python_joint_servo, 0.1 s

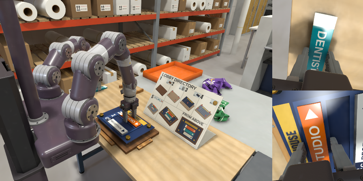R joints -21 23 37 97 0 23 111, 392 -63 68, 0 0 -100, -100 0 0, 52. L joints 33 56 20 63 1 41 -32, 482 462 23, 1 0 -100, 3 -100 0, 37. Torso joints 732. Base. Camera -157 -745 714, 58 67 -47, 76 -65 2
right.servo_j([-0.361, 0.405, 0.652, 1.692, 0.001, 0.393, 1.931])
right.gripper.move(0.052)
left.servo_j([0.579, 0.979, 0.347, 1.095, 0.015, 0.711, -0.556])
left.gripper.move(0.037)
torso.move(0.732)
base.move(0.000, 0.000, 0.000)

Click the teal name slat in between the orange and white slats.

right.servo_j([-0.338, 0.354, 0.641, 1.727, 0.002, 0.419, 1.907])
left.servo_j([0.579, 0.927, 0.344, 1.125, 0.015, 0.736, -0.555])
left.gripper.move(0.000)
